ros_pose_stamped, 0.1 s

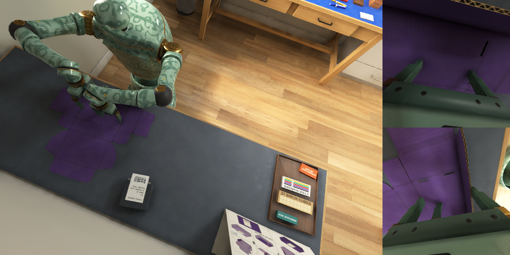R 516 -72 871, 3 2 -100, -100 -7 -3, 110. L 549 49 815, 1 0 -100, -6 100 0, 110. Base. Camera 849 529 1780, -39 -5 -92, -36 93 10
right_pose: {position: {x: 0.5159, y: -0.0716, z: 0.8706}, orientation: {x: -0.730, y: 0.683, z: -0.005, w: 0.019}}
right_gripper: {position: 0.1100}
left_pose: {position: {x: 0.5489, y: 0.0493, z: 0.8148}, orientation: {x: -0.029, y: 1.000, z: 0.001, w: 0.006}}
left_gripper: {position: 0.1095}
base: {forward: 0.0000, left: 0.0000, turn_left: 0.000}

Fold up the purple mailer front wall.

right_pose: {position: {x: 0.5547, y: -0.0686, z: 0.8530}, orientation: {x: -0.728, y: 0.685, z: -0.011, w: 0.026}}
left_pose: {position: {x: 0.5480, y: 0.0500, z: 0.8034}, orientation: {x: -0.023, y: 1.000, z: 0.010, w: 0.003}}
left_gripper: {position: 0.1100}
base: {forward: -0.0002, left: 0.0000, turn_left: 0.000}
